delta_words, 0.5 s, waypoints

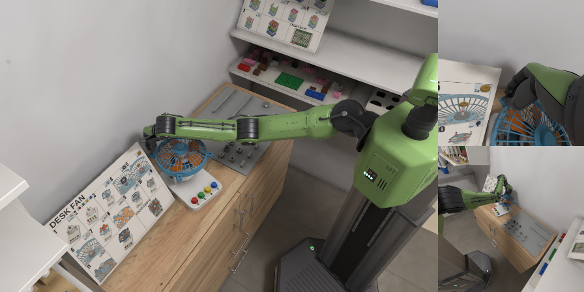R -254 1041 922, -10 99 -6, -48 0 88, 7, tips 15 34 124, 24 55 125, 7 56 125, -10 43 56. Base. Camera 2041, 1 74 67, 100 -1 0

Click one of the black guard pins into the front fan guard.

R down 7 tipaway 0 close 7t500516495i499495498m498489494r500500500 B500500501
